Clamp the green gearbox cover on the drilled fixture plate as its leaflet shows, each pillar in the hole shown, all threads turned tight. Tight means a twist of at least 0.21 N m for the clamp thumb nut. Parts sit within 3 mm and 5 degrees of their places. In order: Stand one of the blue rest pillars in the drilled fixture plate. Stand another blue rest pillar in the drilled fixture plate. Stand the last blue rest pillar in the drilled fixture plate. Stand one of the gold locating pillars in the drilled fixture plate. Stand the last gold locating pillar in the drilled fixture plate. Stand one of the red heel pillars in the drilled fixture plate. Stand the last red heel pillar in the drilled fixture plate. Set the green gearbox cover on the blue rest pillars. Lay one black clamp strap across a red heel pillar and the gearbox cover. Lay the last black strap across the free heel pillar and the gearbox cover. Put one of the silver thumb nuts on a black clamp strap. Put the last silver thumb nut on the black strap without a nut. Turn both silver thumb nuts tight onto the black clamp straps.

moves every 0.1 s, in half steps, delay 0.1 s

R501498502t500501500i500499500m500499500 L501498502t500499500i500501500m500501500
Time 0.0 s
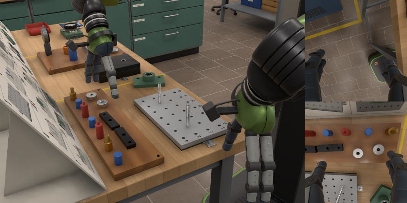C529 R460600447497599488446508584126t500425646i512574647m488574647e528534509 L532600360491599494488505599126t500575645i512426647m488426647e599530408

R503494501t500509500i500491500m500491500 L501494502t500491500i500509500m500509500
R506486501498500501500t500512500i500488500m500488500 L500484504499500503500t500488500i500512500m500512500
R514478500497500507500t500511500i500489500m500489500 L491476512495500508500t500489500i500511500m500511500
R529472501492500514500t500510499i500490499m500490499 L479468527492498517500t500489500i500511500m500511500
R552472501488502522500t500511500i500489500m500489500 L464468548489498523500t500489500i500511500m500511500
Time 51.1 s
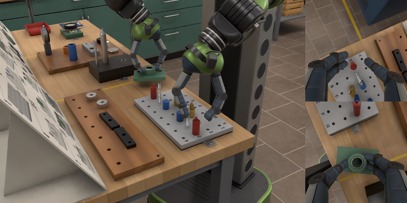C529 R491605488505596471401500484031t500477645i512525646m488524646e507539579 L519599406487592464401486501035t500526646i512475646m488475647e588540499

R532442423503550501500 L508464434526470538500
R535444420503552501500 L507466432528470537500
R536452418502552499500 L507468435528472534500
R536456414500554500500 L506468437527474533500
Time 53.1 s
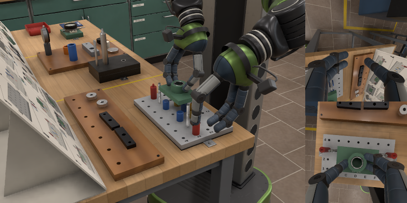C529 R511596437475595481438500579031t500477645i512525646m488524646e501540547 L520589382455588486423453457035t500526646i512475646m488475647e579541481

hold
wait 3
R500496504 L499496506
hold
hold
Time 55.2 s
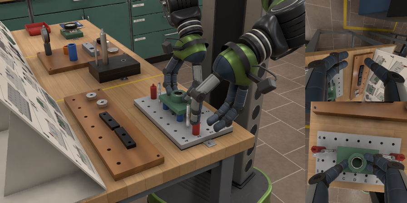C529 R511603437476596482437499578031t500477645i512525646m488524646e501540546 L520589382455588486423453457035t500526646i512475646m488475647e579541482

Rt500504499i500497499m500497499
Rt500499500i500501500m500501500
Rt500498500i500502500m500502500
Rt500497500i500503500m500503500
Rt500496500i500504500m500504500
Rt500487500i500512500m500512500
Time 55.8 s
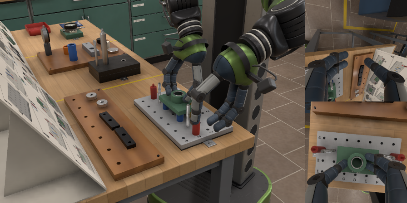C529 R511603437476596482437499578036t500474645i512527646m488527647e501540546 L520589383455588486423453457035t500526646i512475646m488475647e579541482

Rt500480500i500519500m500519500
Rt500477500i500522500m500522500
Ri500515500
hold
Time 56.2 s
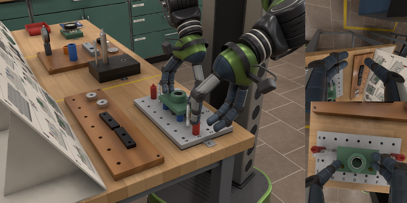C529 R511603437476596482437499578072t500455646i512545647m488544647e501540546 L520589382455588486423453457035t500526646i512475646m488475647e579541482

hold
R499496503
R499490503 L491502508498500497500
R499482503 L481504514495498492500
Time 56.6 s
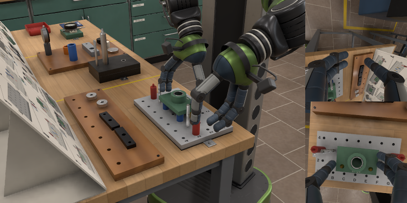C529 R511603437476596482437499578088t500447645i512552647m488552647e501540546 L520589382455588486423453457035t500526646i512475646m488475647e579541482

R502468503 L458510526491498485500
R500454504 L439516538487496482500
R493446511496500498500 L417522549487496480500
R482446521491500494500 L407526558491496482500
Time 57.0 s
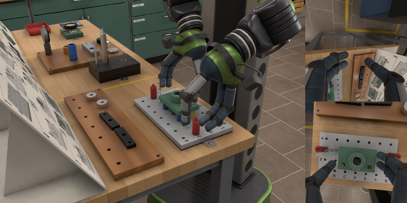C529 R511598437476596482437499578088t500447645i512552647m488552647e501540546 L514591385461590482420457458035t500526646i512475646m488475647e579541484

R460456539482500490500 L399528561497498483500
R442468557474500488500 L396528560504500483500
R421478577469502488500 L398528559512500481500
R408486590471504492500 L403526556517500478500
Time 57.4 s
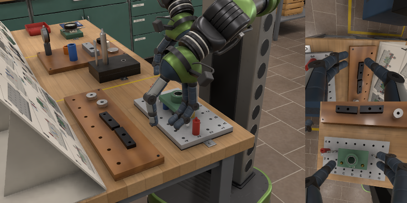C529 R506591442481595474437509577088t500447645i512552647m488552647e499541556 L498596395472594479416465458035t500526646i512475646m488475647e579541484

R400488597478508499500 L412524548523500472500
R399490598487510506500 L424522540525500468500
R400490597497514514500 L439520531523500469500
R404494592503514520500 L456520525519500474500
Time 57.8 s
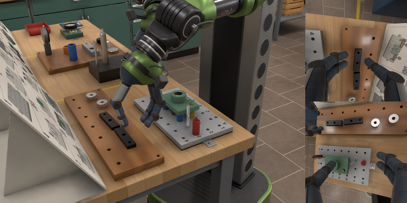C529 R490588457483591462440521577088t500447645i512552647m488552647e501540577 L483601403487599490412484455035t500526646i512475646m488475647e569540475

R415498583509514522500 L473518514513500483500
R428504570511512521500 L487514510508500490500
R451508549509510518500 L496508505504500495500
R471510532
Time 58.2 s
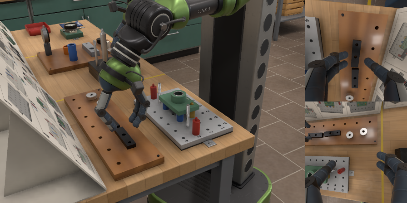C529 R474588471470589466444513582088t500447645i512552647m488552647e507537587 L477605407499600499411499454035t500526646i512475646m488475647e560537469

R488506515504504507500
hold
hold
R501500502
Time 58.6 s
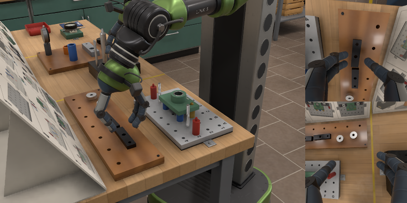C529 R470589475465588469446508584088t500447645i512552647m488552647e508536588 L477605407500600500411500454035t500526646i512475646m488475647e559537469

hold
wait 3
R502500499 L502500499
hold
hold
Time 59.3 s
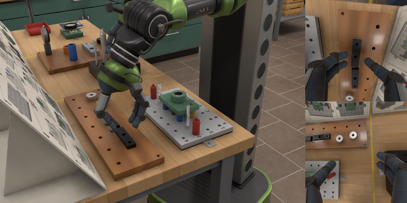C529 R470589475464588470446507584088t500447645i512552647m488552647e508536588 L477605407500600500411500454035t500526646i512475646m488475647e559537469

hold
hold
L504506502
L504514502
L501526502
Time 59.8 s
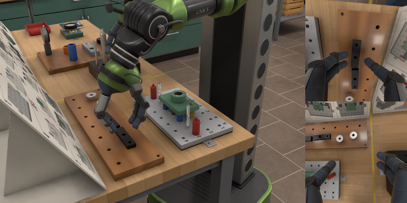C529 R470589475464588470446507584088t500447645i512552647m488552647e508536588 L477606407500600500411500454035t500526646i512475646m488475647e559537469

L501534502
L500532500
L501526502
L501514502
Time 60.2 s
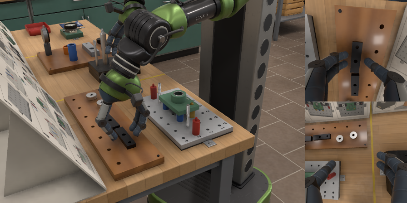C529 R470589475465588470446507584088t500447645i512552647m488552647e508536588 L477611407500600500411501454035t500526646i512475646m488475647e558537468

hold
hold
hold
Lt500494499i500505500m500506499
hold
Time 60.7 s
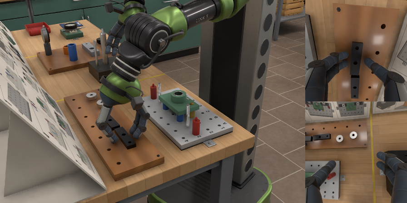C529 R470589475464588470446507584088t500447645i512552647m488552647e508536588 L477612407500600500411500454035t500526646i512475646m488475647e558537468

Lt500494499m500506499
Lt500495500i500505500m500505500
Lt500496500i500505500m500504500
Lt500496500m500504500
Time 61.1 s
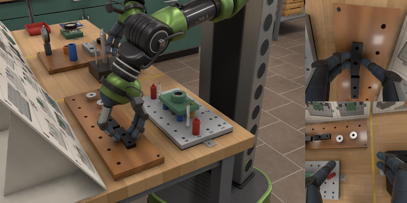C529 R470589475465588470446507584088t500447645i512552647m488552647e508536588 L477613407500600500411500454021t500519645i512481646m488481647e558537468

Lt500499500i500501500m500501500
Lt500496499i500502499m500503499
Lt500493497i500505498m500505498
Lt500492497i500506498m500507498
hold
Lt500492498i500507498m500507498
R501500494499500498500 L501496502
R500504481499498494500 L501490502t500492497
R497510457496498486500 L504482502498500501500
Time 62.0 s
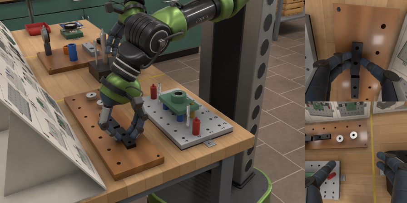C529 R470589474465589470446508584088t500447645i512552647m488552647e508536588 L477612407500600500411500454018t500517645i512483646m488483647e558537468

R493518429495496480500 L508470502498500504500
R490524400496496474500 L520462506494500509500
R489530380499496475500 L538458512488500515500
R488532371507496477500 L562458520484500519500
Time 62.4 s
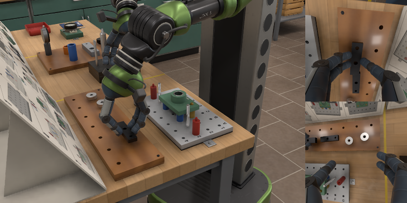C529 R469593462476591467446516583088t500447645i512552647m488552647e505539578 L478608407497600498411497454018t500517645i512482646m488483647e560538470

R490532370513498480500 L584458525482500521500
R491530376523498481500 L602458531484498517500
R491528383532500480500 L610458533
R490524400539500480500 L610458533500498500500
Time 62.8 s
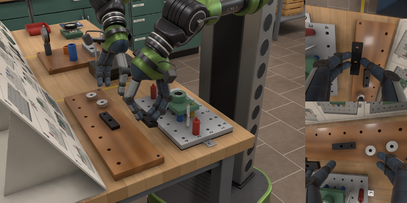C529 R467599440488596475447515583088t500447645i512552647m488552647e496541553 L492601411486598488412483455018t500517645i512482646m488482647e576541482

R493524420538500481500 L603462530510498489500
R494522445531500485500 L591468526514500482500
R497518469520500490500 L575480522517500478500
R499512487511500495500 L553490517516500481500
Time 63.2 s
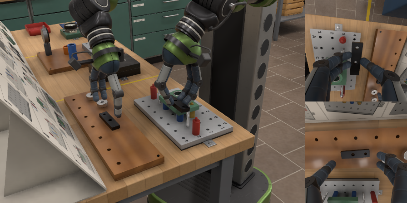C529 R466604427498600496448502585088t500447645i512552647m488552647e487533526 L509595416492599493412489454018t500517645i512482647m488482647e586540493

L533498512512500485500
L517502508
L508502505504500495500
hold
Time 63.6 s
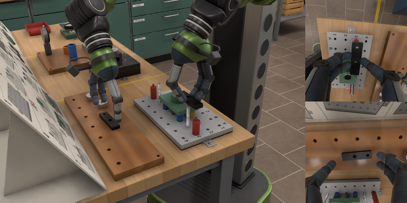C529 R466605426500600500448500585088t500447645i512552647m488552647e485531521 L515595418499600499412499453018t500517645i512482647m488482647e586540493

hold
hold
hold
hold
hold
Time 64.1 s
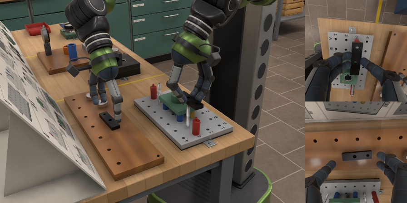C529 R466605426500600500448500585088t500447645i512552647m488552647e485531521 L515595418500600500412500453018t500517645i512482647m488482647e586540493

L499498503
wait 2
R499506503 L499500503
R499514503 L499504503503498501500
R499528503 L499512503
R499536503 L500518500503498501500
